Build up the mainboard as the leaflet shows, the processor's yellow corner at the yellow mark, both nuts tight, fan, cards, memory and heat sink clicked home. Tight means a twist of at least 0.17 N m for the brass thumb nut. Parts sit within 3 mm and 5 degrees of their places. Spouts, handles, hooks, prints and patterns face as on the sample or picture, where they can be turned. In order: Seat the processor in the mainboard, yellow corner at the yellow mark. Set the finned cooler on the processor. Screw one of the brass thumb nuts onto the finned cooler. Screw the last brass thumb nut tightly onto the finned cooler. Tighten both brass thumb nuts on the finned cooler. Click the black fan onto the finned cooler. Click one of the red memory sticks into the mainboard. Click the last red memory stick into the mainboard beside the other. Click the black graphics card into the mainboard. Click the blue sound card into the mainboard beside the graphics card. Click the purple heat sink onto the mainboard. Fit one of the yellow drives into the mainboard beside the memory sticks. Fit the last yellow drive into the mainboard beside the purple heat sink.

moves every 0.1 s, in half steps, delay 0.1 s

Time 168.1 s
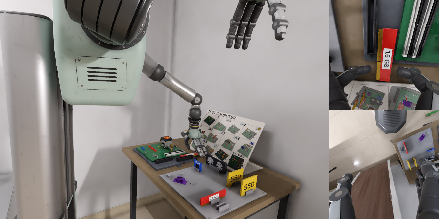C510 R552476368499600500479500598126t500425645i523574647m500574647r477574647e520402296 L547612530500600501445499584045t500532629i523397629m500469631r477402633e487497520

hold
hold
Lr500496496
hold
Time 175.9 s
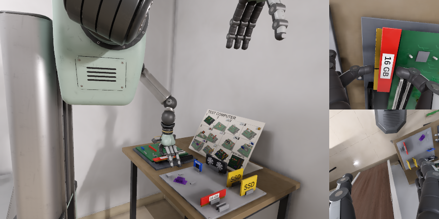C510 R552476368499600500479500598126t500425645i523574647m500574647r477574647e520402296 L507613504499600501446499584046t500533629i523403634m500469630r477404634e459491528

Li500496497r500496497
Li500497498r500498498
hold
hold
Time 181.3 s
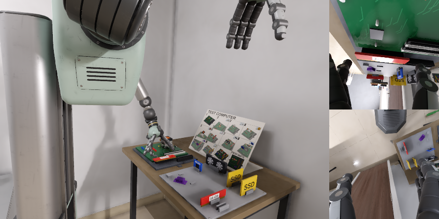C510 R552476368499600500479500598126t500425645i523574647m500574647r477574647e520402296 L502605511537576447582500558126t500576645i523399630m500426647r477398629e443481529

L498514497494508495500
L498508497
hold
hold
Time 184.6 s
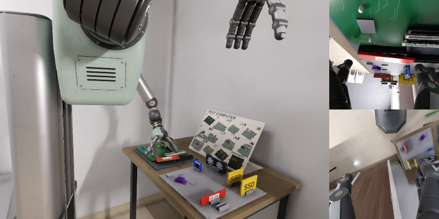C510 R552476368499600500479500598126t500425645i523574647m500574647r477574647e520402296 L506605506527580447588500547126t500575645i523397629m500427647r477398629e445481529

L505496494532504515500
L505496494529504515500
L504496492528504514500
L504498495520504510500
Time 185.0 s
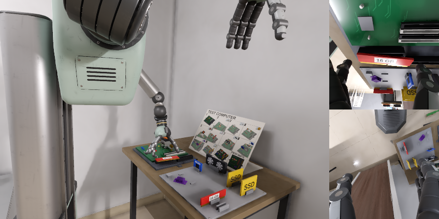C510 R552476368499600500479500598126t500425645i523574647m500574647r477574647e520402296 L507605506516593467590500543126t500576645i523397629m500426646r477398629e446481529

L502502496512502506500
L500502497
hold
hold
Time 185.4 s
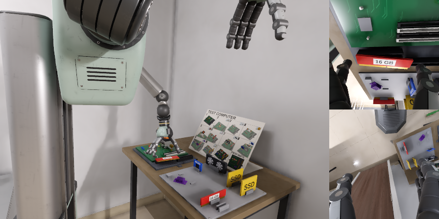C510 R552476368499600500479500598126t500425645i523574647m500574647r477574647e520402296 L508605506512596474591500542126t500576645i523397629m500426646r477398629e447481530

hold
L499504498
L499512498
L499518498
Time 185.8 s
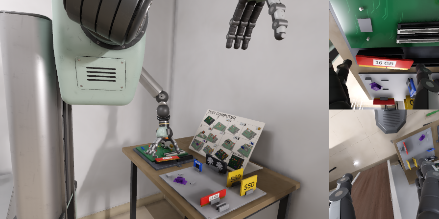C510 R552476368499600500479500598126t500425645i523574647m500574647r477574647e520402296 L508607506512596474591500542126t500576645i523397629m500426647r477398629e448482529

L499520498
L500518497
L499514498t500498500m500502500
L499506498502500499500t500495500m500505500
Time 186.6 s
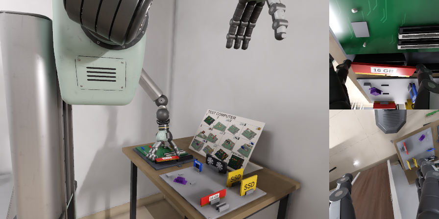C510 R552476368499600500479500598126t500425645i523574647m500574647r477574647e520402296 L508611506513596474591499542126t500576644i523399630m500426646r477401632e450485529

hold
hold
L499492498i500504503r500502501
L499486498503498500500
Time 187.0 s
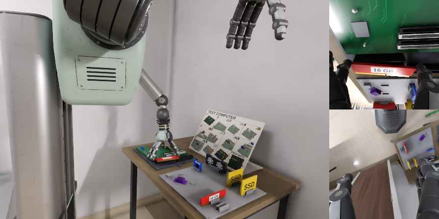C510 R552476368499600500479500598126t500425645i523574647m500574647r477574647e520402296 L508611506513596474591500542126t500575645i523402633m500427647r477405635e450484529

L502484499507496502500
L502484499511494504500
L503484498513494507500
L504484499515494509500
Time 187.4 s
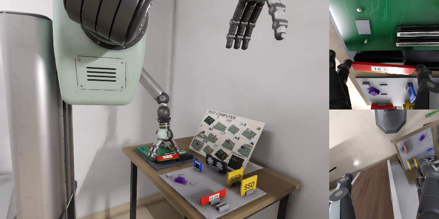C510 R552476368499600500479500598126t500425645i523574647m500574647r477574647e520402296 L508608506510598481589499545126t500576645i523405635m500427647r477406635e450483529

L504486499515494506500
L504486502515494506500
L503486500515494509500
L504486499515494509500
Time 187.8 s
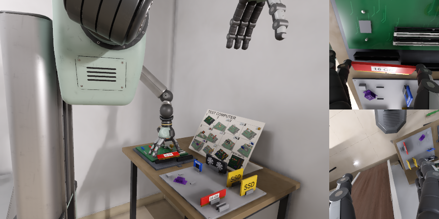C510 R552476368499600500479500598126t500425645i523574647m500574647r477574647e520402296 L509605507505600492587499549126t500576645i523405635m500427647r477406635e452484529

L506486498515494509500m500503501
L507486502515494509500
L512488506517494509500
L517490509519494511500
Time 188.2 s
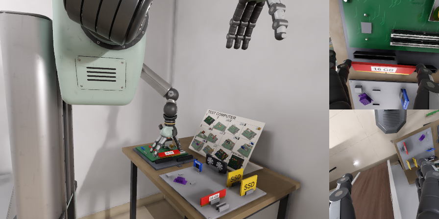C510 R552476368499600500479500598126t500425645i523574647m500574647r477574647e520402296 L511603508498600504585499553126t500576645i523405635m500427647r477406635e457487529

L529494515520496512500
L536498520520500512500e571522488
L540498522520500512500
L541498524523500513500
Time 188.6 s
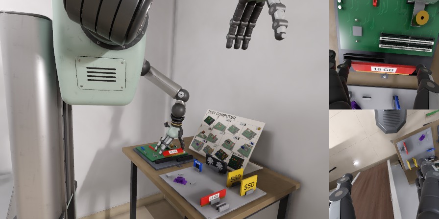C510 R552476368499600500479500598126t500425645i523574647m500574647r477574647e520402296 L519602513489598518584499554126t500576645i523405635m500426647r477406635e472492527

L537500522521500514500e579520474
L540498522521500514500e585510469
L536498520520500512500e583506466
L529502515519500511500e577502466
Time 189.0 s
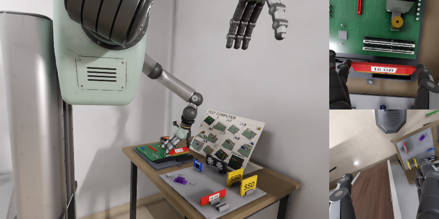C510 R552475368499600500479500598126t500425645i523574647m500574647r477574647e520402296 L527602519479592532584500554126t500576645i523405635m500426647r477406635e488494521

L519504508516500508500e559506469
L511502504513500507500e545508473
L506504501511500507500e540506474
L504506499509500505500
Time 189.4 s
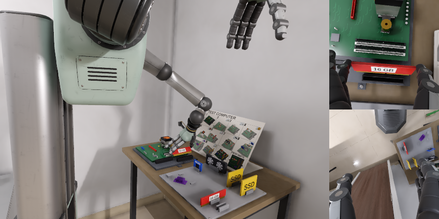C510 R552476367499600500479500598126t500425645i523574647m500574647r477574647e520402296 L530604521474587541584500554126t500576645i523405635m500426647r477406635e499495515

L504506499509500505500e536506475
L504506499511500507500
L506504498509500505500e535504473
L503504498508500504500
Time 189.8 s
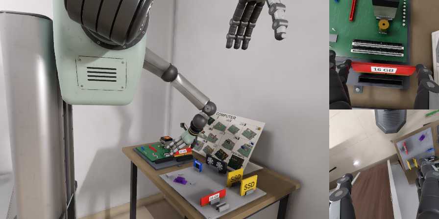C510 R552476368499600500479500598126t500425645i523574647m500574647r477574647e520402296 L532605521470583547584500554126t500576645i523405635m500426647r477406635e506496510

hold
hold
hold
hold
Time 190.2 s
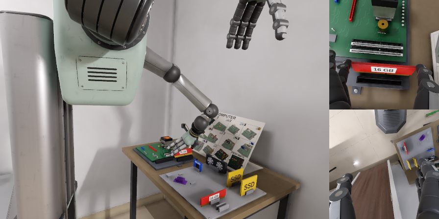C510 R552476367499600500479500598126t500425645i523574647m500574647r477574647e520402296 L532606521469582549584499554126t500576645i523405635m500426647r477406635e508497508

hold
hold
L499500496500502500500e512492493
L502502493e517490489
L504500492500502500500e514496489
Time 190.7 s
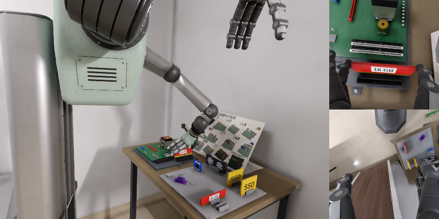C510 R552476368499600500479500598126t500425645i523574647m500574647r477574647e520402296 L532606521469582549584499554126t500576645i523405635m500426647r477406635e509496507

L501500492e513498490
L502500493e513496490
L501498494e511496491
L501496494499500498500e511492494
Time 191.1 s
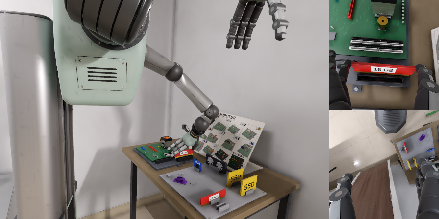C510 R552476367499600500479500598126t500425645i523574647m500574647r477574647e520402296 L533606520470582549585500553126t500576645i523405635m500426647r477406635e511495506

L501496494e508490497
L502494493498500497500e504492499
L501494494
L501494494497500500500
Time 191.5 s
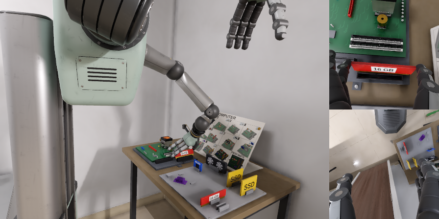C510 R552476367499600500479500598126t500425645i523574647m500574647r477574647e520402296 L534606519471583548585499553126t500576645i523405635m500426647r477406635e512492506

L501496494496500498500
L501496494
L502496493498500497500
L502496493
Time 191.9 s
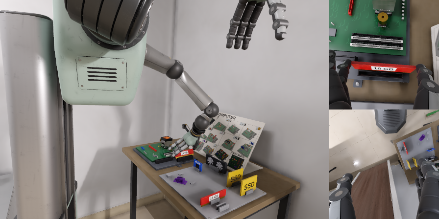C510 R552476368499600500479500598126t500425645i523574647m500574647r477574647e520402296 L534606518472584546585499553126t500575645i523405635m500427647r477406635e511492507

L501496494497500500500
L501496492496500498500
L502496493
L501496494499500498500
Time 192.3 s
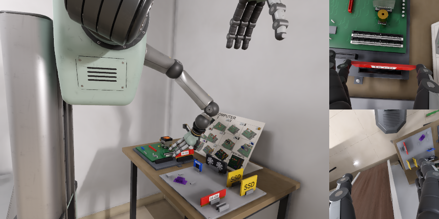C510 R552476367499600500479500598126t500425645i523574647m500574647r477574647e520402296 L535605516473586544585499553126t500575645i523405635m500427647r477406635e510491508

L501498494497500500500
L499498496
L499498498499500498500
hold
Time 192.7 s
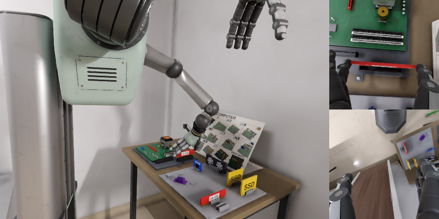C510 R552476367499600500479500598126t500425645i523574647m500574647r477574647e520402296 L535605516473586543585500553126t500575645i523405635m500427647r477406635e510491508

hold
L496490498503500500500
L494482502504500502500
L488480507505500504500
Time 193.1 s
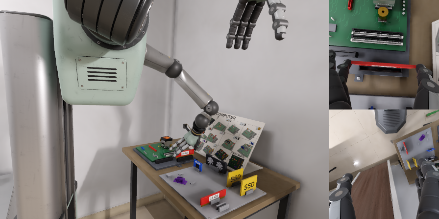C510 R552476368499600500479500598126t500425645i523574647m500574647r477574647e520402296 L535604516473586544585499553126t500575645i523405635m500427647r477406635e510490508

L480482513506500505500
L477490516508500504500
L475496517507500502500
L471498518505500504500
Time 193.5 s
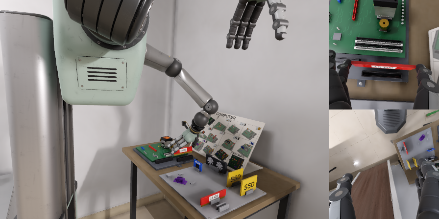C510 R552476367499600500479500598126t500425645i523574647m500574647r477574647e520402296 L531601519471583548585499553126t500575645i523405635m500427647r477406635e509490510

L471498518505500504500
L473500518505500504500
L477500516505500504500
L480502513
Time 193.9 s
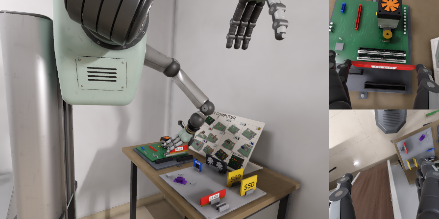C510 R552476368499600500479500598126t500425645i523574647m500574647r477574647e520402296 L526602523469580551585499553126t500575645i523405635m500427647r477406635e507490511

L485504507
L491502502
hold
L499498498
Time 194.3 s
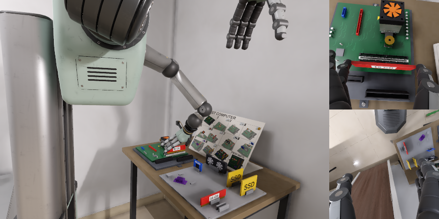C510 R552476368499600500479500598126t500425645i523574647m500574647r477574647e520402296 L523603525468580551585499553126t500575645i523405635m500427647r477406635e506491512

hold
hold
L497498500
hold
L496500501
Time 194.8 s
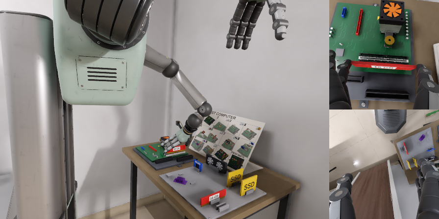C510 R552476367499600500479500598126t500425645i523574647m500574647r477574647e520402296 L523603525468580551585500553126t500575645i523405635m500427647r477406635e506491512

L497500502
L497500502
L497500502
L497500500
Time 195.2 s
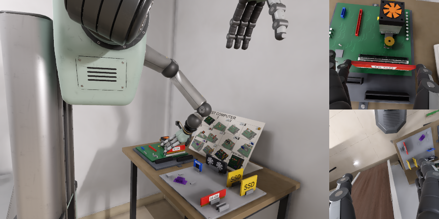C510 R552476368499600500479500598126t500425645i523574647m500574647r477574647e520402296 L523603526468580551585500553126t500575645i523405635m500427647r477406635e505491512

L499500498
hold
hold
hold
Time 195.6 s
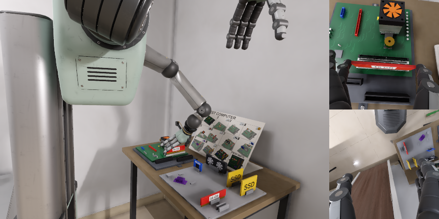C510 R552476368499600500479500598126t500425645i523574647m500574647r477574647e520402296 L523604526468580551585500553126t500575645i523405635m500427647r477406635e505491512

L496498498
L496500498
L497502500
L499502498
hold
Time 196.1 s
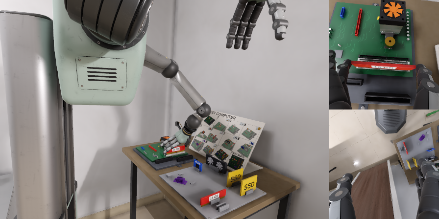C510 R552476368499600500479500598126t500425645i523574647m500574647r477574647e520402296 L523604526468580551585500553126t500575645i523405635m500427647r477406635e505491512

L499500496m500504501r500500501
L501500494t500498501m500503501
Lt500499500i500492494m500499499r500492494
Lt500496500m500501499
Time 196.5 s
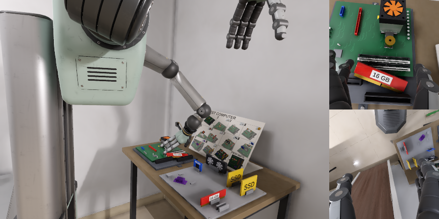C510 R552476367499600500479500598126t500425645i523574647m500574647r477574647e520402296 L523605526468580551585499553125t500573646i523405635m500431648r477405635e506492511

Lt500497499m500502498
Lt500497499m500503499
Lt500499500i500501500m500503501r500500499
Lt500499500m500502501r500501501
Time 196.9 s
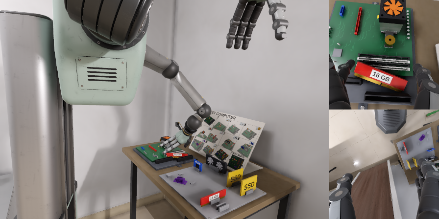C510 R552476368499600500479500598126t500425645i523574647m500574647r477574647e520402296 L523605526468580551585500553118t500569645i523398630m500433647r477398630e506492511

L499498498496502498500t500501501i500499499m500499501r500500499
L499496498492502496500t500504500i500498498m500495500r500497497
L499496498485504494500t500506499m500492499
L500498500477506493500t500505499i500496496
